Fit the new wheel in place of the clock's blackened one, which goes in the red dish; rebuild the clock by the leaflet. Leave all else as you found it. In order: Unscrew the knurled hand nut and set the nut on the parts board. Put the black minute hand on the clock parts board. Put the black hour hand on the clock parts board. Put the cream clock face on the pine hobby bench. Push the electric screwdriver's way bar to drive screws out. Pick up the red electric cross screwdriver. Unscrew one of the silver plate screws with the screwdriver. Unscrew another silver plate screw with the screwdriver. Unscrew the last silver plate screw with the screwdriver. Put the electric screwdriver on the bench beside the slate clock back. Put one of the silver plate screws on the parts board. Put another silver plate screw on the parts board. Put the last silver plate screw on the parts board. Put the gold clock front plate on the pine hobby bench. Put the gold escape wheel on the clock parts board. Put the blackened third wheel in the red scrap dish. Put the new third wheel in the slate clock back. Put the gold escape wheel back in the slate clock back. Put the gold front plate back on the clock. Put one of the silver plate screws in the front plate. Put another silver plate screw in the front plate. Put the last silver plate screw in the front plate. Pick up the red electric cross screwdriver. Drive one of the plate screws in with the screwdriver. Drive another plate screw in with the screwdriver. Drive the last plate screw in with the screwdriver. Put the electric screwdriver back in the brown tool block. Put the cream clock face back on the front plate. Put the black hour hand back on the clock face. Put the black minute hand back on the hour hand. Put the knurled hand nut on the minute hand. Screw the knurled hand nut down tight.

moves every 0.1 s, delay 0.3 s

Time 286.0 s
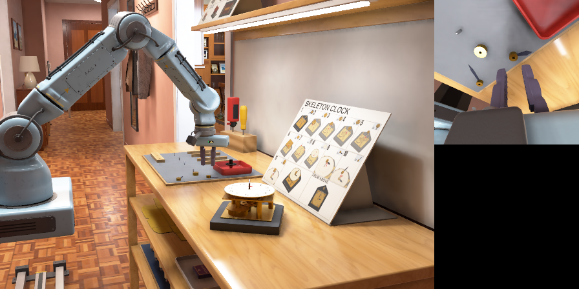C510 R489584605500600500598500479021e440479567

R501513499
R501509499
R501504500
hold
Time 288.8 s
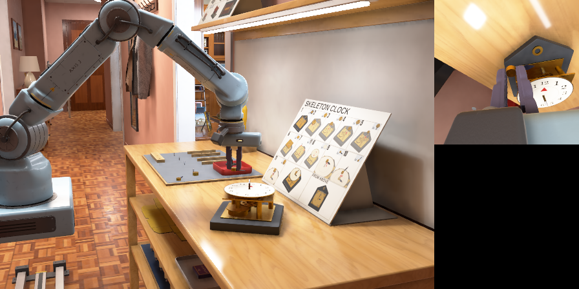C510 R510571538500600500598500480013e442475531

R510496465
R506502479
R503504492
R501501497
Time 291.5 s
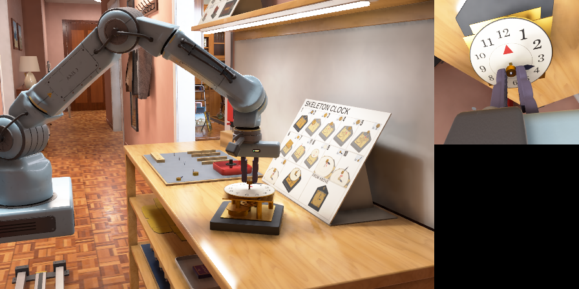C510 R517573512500600500598500480013e446482516

R500506500
R500506500
R500504501
R500502501
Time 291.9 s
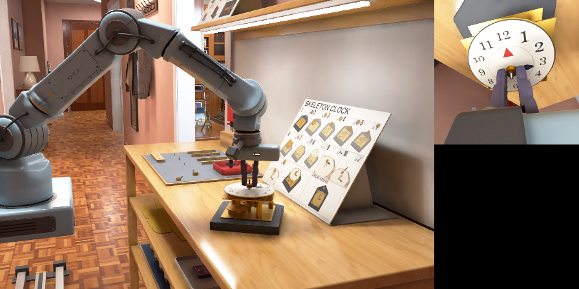C510 R517575512500600500598500480013e446483516

hold
hold
R500500500
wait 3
R500500500500500500510
R500500501500500500508
R500501501
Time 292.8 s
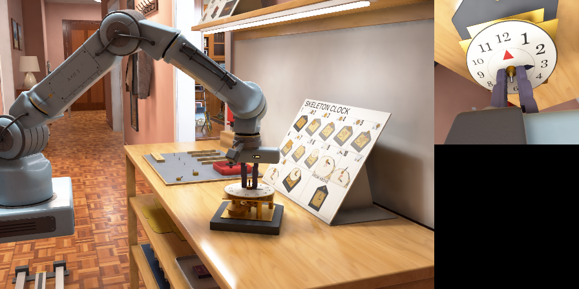C510 R517576512500600500598500480013e447484516

hold
R500500500
R499499501
R498494501
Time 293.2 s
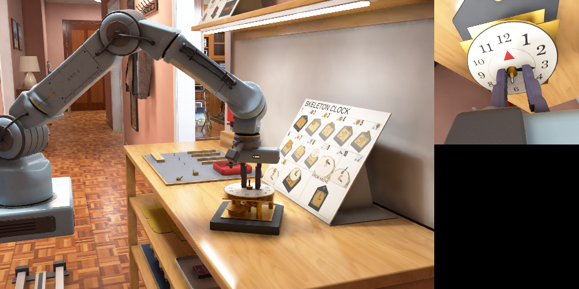C510 R517576512500600500598500480021e447484516

R498483502
R495477506
R489481518
R482491531
R474502544
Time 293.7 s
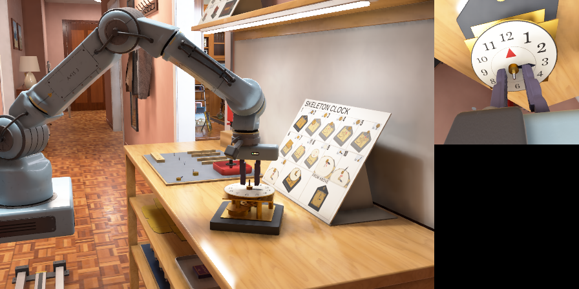C510 R517573512500600500598500480021e445482517

R468509553
R467512556
R467513556501501500500
R466513557
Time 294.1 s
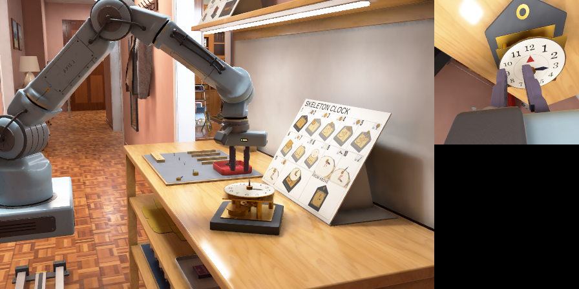C510 R509568525500600500598500480021e440474523

R466512556
R467512555
R467513556
R467513556
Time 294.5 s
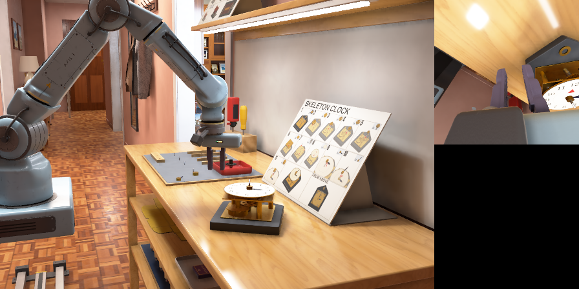C510 R494574549500600500598500479021e435469535

R467513556
R467512555
R470511549
R476509538
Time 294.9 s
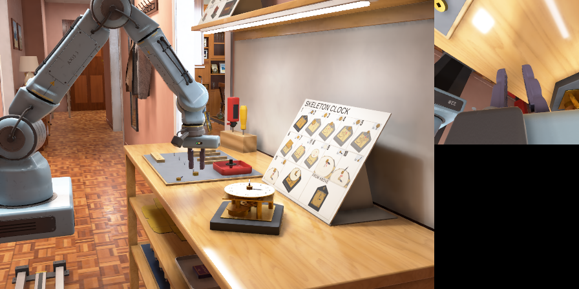C510 R480579573500600500598500479021e431467549

R485506526
R493502512
hold
hold
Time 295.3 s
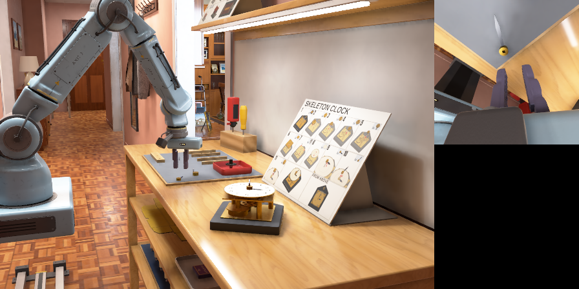C510 R467584594500600500598500480021e429468562

hold
hold
hold
R501500499
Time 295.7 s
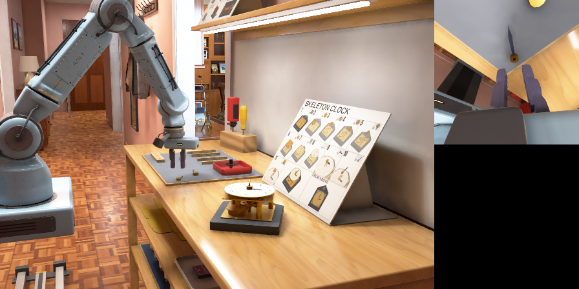C510 R465585597500600500598500479021e428468564

hold
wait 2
R501508500
R502515499
R502518499
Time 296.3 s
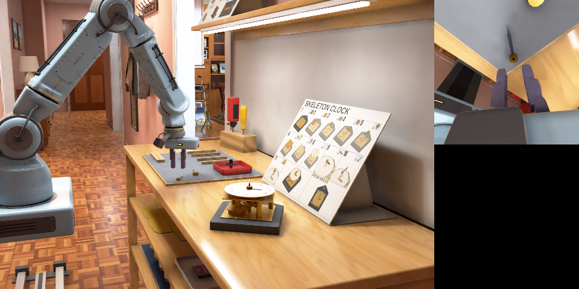C510 R465585597500600500598500480021e428468564

R501515499
R501512499
R501509499
R501505500
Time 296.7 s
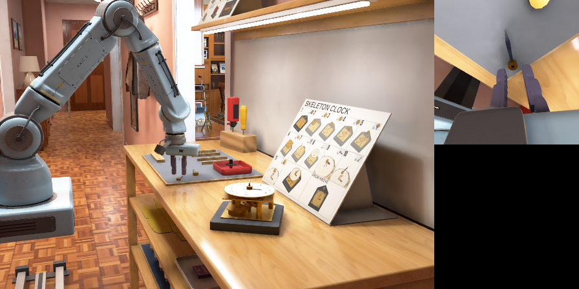C510 R466591597500600500598500480021e431471566

hold
R500500500
hold
R500500500500500500479
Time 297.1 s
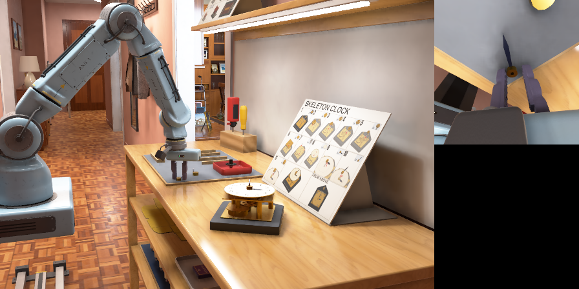C510 R466594596500600500598500479021e434474567

hold
R501500500
hold
hold
hold
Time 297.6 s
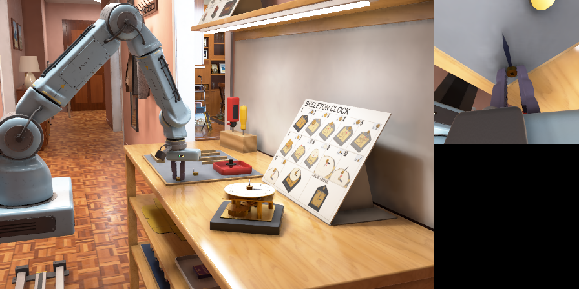C510 R466594596500600500598500480014e434474567

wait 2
R502487496
R506475490
R515475474
R524481460
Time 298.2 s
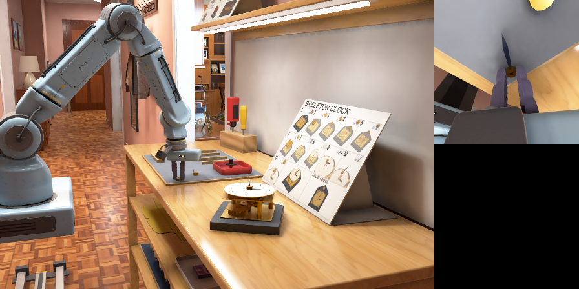C510 R467594596500600500598500480013e434474567

R530485450
R532485446
R533487444
R533487445
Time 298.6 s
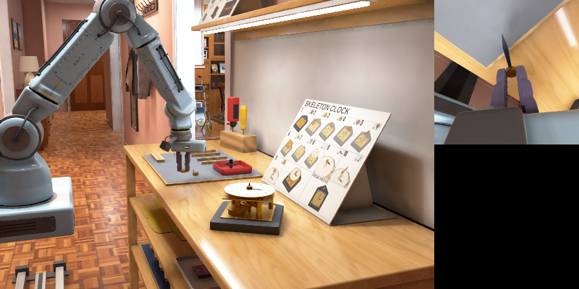C510 R473584586500600500598500480013e432469557

R532486445
R532486445
R532486445
R533486445
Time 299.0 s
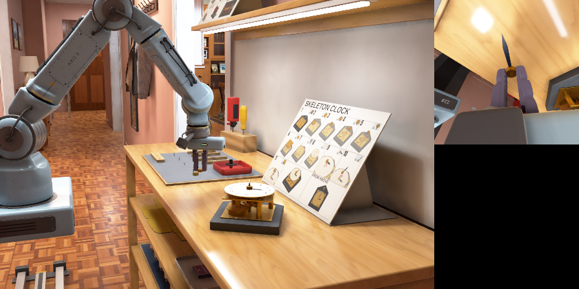C510 R487578562500600501598500480013e434468541

R532487446
R532487446
R530487449
R528489453
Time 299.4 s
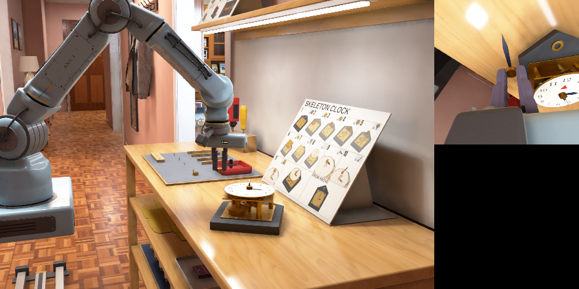C510 R501572539500600501598500480013e437471529

R519496468
R511502481499500500500
R505503492
hold
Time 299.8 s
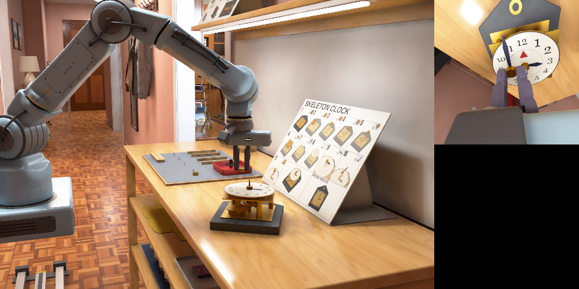C510 R514567517500600501598500480013e442478518

hold
hold
hold
hold
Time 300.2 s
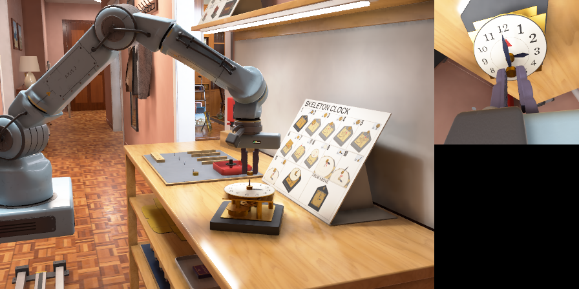C510 R517567511500600500598500480013e444481516

R500503500
R500506500
R500507500
R500505500
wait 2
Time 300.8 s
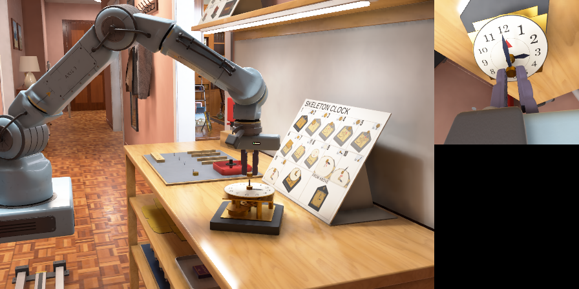C510 R517568512500600500598500480013e444481516

hold
R500502500
R500504500
R500504500
hold
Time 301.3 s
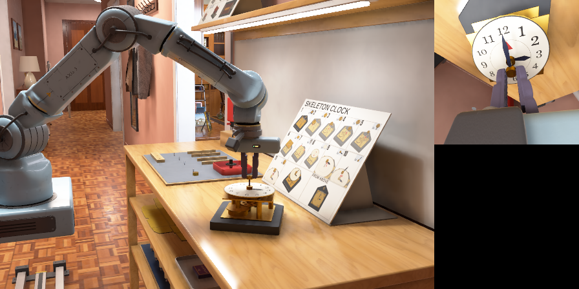C510 R517570512500600500598500480013e445481516

hold
hold
R501501500
R501503500
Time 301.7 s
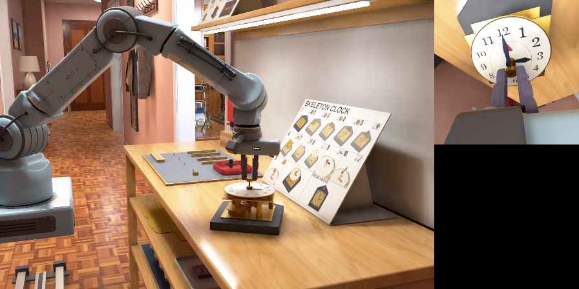C510 R517571512500600500598500480013e445482516

R500505500
R500506500
R500506500
R500506500
R500505500
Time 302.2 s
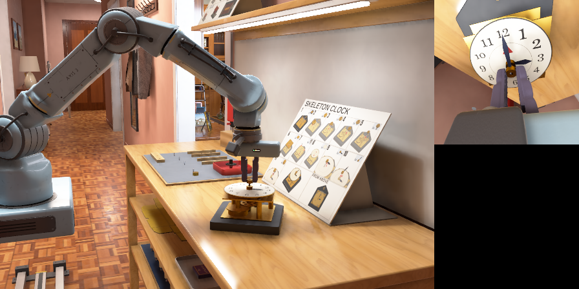C510 R517573512500600500598500480013e446482516

hold
hold
R500501500500500500513
R500500501
R499499501
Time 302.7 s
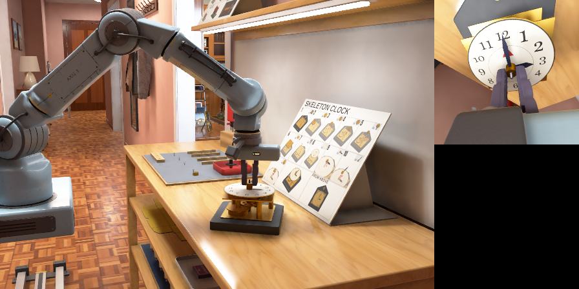C510 R517574512500600500598500480013e446483515

R498497501
R498487501
R498478503500499500500
R495478513500498500500
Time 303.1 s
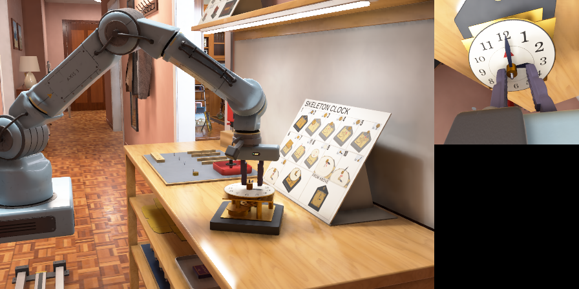C510 R517574512500600500598500479026e446483515

R490486526500497500500
R485497541500494500500
R480507552500491500500
R478512556500489501500
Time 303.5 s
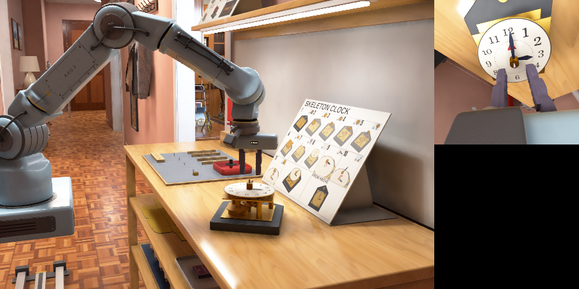C510 R516567514500600500598500481026e443479517

R478512558500487500500
R478512558500487500500
R478512558500487500500
R478512557500487500500
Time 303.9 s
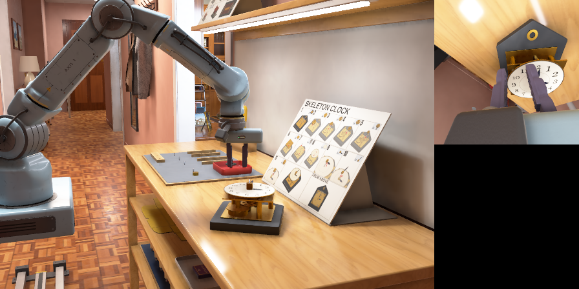C510 R508569535500600500600500493026e439474526

R477512558500487500500
R478512558500488500500
R478513559500488500500
R478512558500488500500
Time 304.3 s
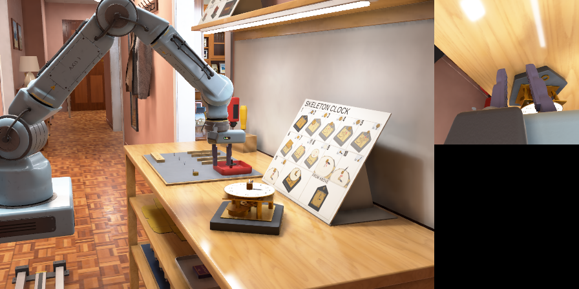C510 R498574560500600500599500513026e438472537

R477512558501488500500
R478512557501489500500
R479511554500491500500
R484509542500495500500
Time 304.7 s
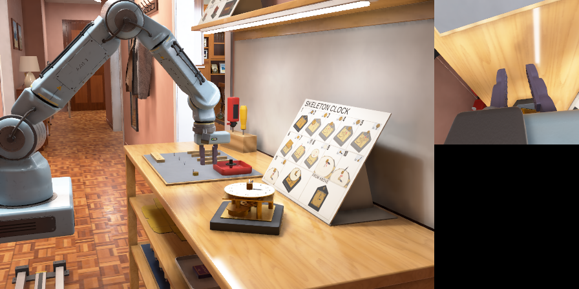C510 R488579585500600500595500531026e439473550

R488506530500497500500
R494503515
hold
hold
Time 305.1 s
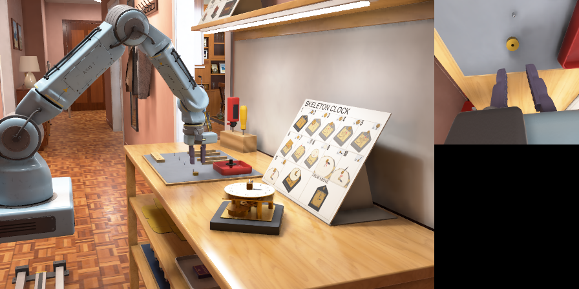C510 R479584607500600500590500543026e439477563

hold
R501507500
R502514499
R502517499
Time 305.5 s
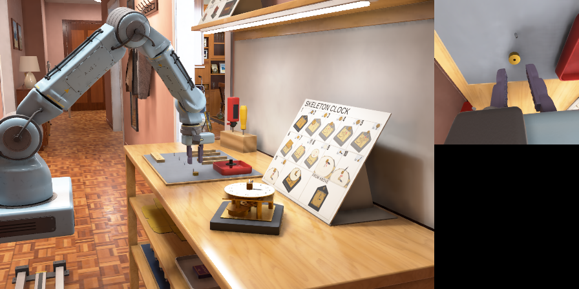C510 R478584611500600500590500544026e439478566

R501515500
R501513500
R501510500
R501505500
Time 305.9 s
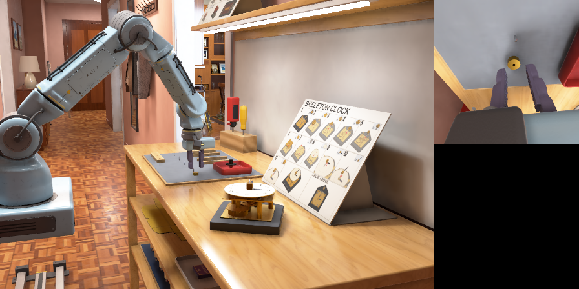C510 R478589611500600500590500544026e441480567

hold
hold
R500500500500500500474
R501500501
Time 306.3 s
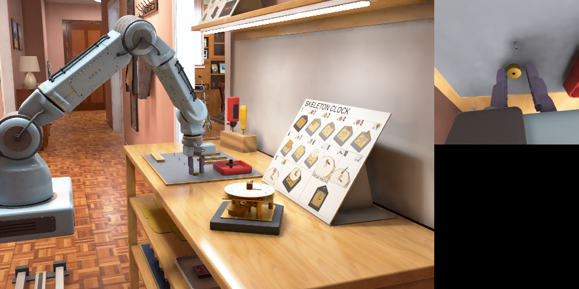C510 R479593611500600500590500544026e443483568

hold
hold
hold
hold
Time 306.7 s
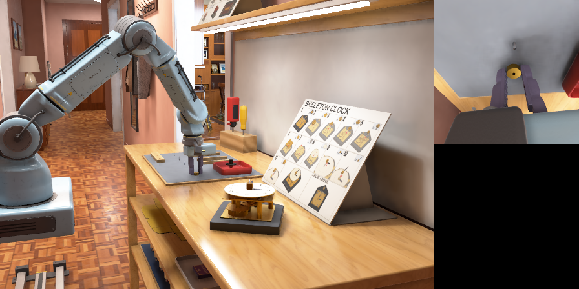C510 R479593611500600500590500544019e443483568

hold
R501488496
R504476489500498500500
R510475473500496500500
R515483458500494501500
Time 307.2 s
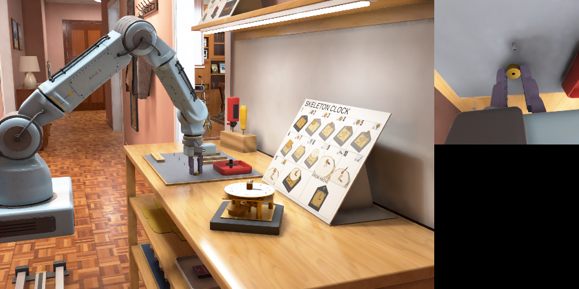C510 R479593611500600500590500544018e443483568

R520487448500492501500
R522487443500490500500
R522488442500488500500
R522488441500488500500
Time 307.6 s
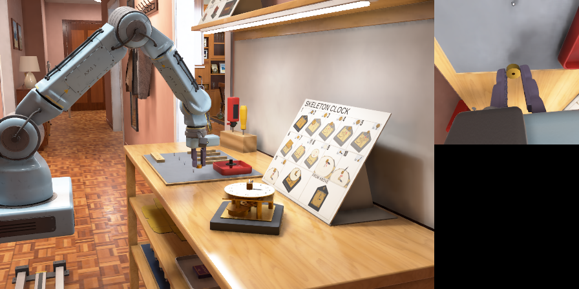C510 R483585601500600500587500549018e441477558

R522487441500488500500
R522487441500488500500
R522488442500488500500
R522488442500487500500
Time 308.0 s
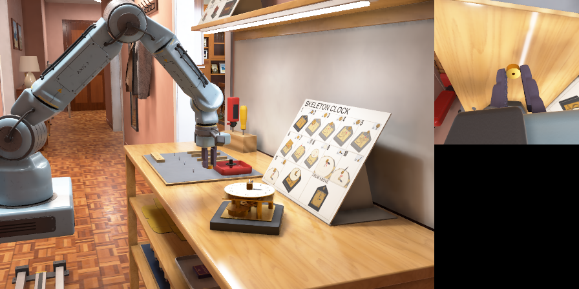C510 R493579576500600500578500563018e441475541

R522488441499487500500
R522488441499488500500
R522488442500488500500
R522488443500489500500
